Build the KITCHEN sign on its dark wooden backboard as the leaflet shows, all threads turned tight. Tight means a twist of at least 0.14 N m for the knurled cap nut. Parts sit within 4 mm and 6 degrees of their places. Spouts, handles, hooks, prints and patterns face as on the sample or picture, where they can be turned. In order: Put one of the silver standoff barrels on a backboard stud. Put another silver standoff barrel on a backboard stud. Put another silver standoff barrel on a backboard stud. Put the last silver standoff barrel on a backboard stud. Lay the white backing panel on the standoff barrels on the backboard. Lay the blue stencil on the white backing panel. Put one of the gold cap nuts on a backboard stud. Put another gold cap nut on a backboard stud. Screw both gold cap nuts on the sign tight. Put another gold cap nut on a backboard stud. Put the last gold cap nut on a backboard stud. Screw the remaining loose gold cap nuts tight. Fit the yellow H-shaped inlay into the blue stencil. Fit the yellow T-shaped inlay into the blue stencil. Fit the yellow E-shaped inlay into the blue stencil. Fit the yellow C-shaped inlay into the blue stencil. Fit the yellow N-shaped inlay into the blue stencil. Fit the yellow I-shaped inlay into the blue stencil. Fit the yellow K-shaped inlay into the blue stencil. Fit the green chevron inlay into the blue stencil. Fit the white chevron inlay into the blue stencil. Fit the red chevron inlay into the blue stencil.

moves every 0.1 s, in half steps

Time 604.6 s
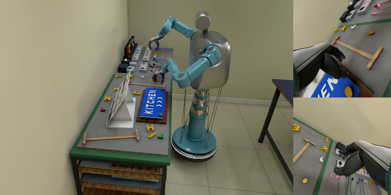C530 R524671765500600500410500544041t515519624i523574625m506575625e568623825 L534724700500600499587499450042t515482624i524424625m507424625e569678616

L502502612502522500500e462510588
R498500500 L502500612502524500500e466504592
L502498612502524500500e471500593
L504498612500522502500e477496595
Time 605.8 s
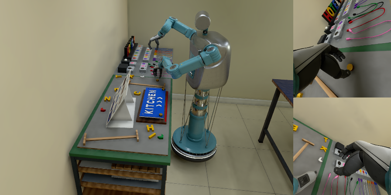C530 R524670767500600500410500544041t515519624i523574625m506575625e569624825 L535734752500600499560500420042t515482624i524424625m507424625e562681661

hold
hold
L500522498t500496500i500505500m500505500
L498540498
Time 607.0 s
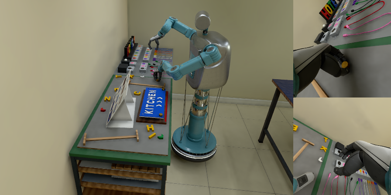C530 R524670767500600500410500544041t515519624i523574625m506575625e569623825 L535742752500600500560500420022t515475624i524437626m507438626e564684662

Lt500495499i499502499m500502499
Lt501488497i499504498m500504497
Lt501483496i499506498m499507497
Lt501485496
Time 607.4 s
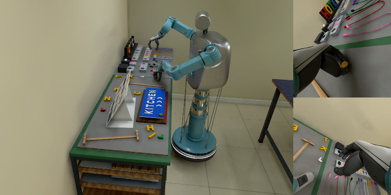C530 R524670767500600500410500544041t515519624i523574625m506575625e569623825 L535743752500600500561500420020t515473624i524438625m507438625e564684661

Li499508498
L499488494500496500500t501486496m500507497
L497466486500490500500
L493456471500480500500
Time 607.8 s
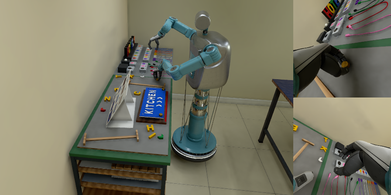C530 R524670767500600500410500544041t515519624i523574625m506575625e569623825 L534738750500600500564500424019t515472624i525438625m506438625e563683660

L490462455500470500500
L487474443500462500500
L486480441500460500500
L486480441500460500500e501502466
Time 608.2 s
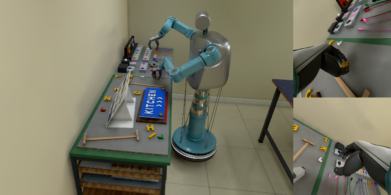C530 R524670767500600500410500544041t515519624i523574625m506575625e569623825 L532733738500600500582500443019t515472624i525438625m506438625e563684652

L486482439500462500500
L484482439498462500500
L486484439498462500500
L486484439500460500500
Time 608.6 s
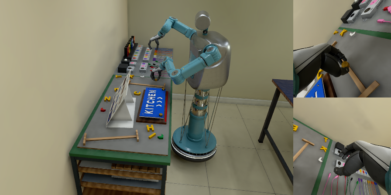C530 R524670767500600500410500544041t515519624i523574625m506575625e569623825 L529729725500600500595500469019t515472624i525438625m506438625e564685645

L486484439500460500500
L486484439498462498500e502498476
L486484439498462498500e500496478
L484484439500462500500e502498478
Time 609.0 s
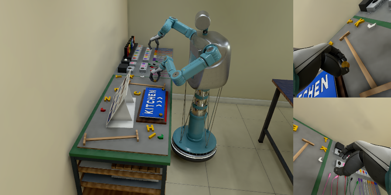C530 R524670767500600500410500544041t515519624i523574625m506575625e569623825 L526725712500600500600500497019t515472624i525438625m506438625e565685640

L484484439500460500500e504500480
L486482439498462500500
L486484439498462500500
L487486445500466500500
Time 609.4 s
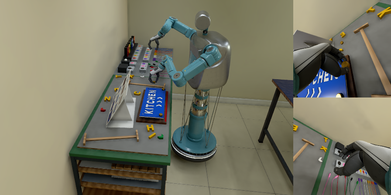C530 R524670767500600500410500544041t515519624i523574625m506575625e569623825 L523722699500600500597500524019t515472624i525438625m506438625e566685636

L490486455500470500500
L493490469498478500500
L497496486
L500500496
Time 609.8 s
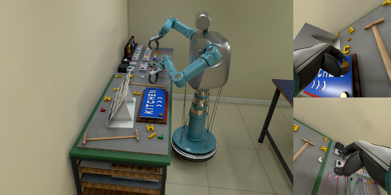C530 R524670767500600500410500544041t515519624i523574625m506575625e569623825 L521720694500600500593500536019t515472624i525438625m506438625e566686634

hold
hold
B501503501
B502511503
B505523505
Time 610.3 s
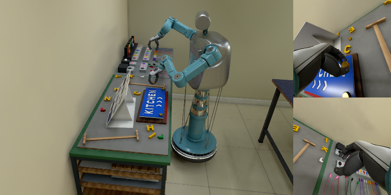C530 R523671764500600500410500544041t515519624i523574625m506575625e568623823 L521720691500600499593500537019t515472624i525438625m506438625e566686632

R499498494500500500500 Lt502486496i498509497m500506498 B508535508
B510546511
R500500496 B511554513
B512559514
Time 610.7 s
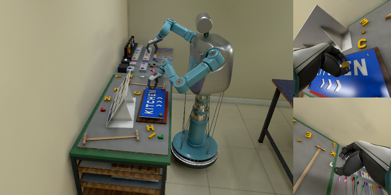C530 R519670742500600500409500541041t515519624i523574625m506575625e562624802 L519720669500600499592500539019t515473624i524438625m506438625e566686611

B513561515
B513561515
B512559515
B511555513
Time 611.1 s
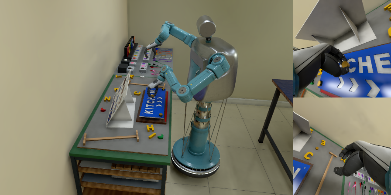C530 R514670705500600500407500536041t515519624i523574625m506575625e555624771 L518721633500600500590500544019t515473624i524438625m507438625e567686580

B510548511
B508538509
B506527507
B503516504
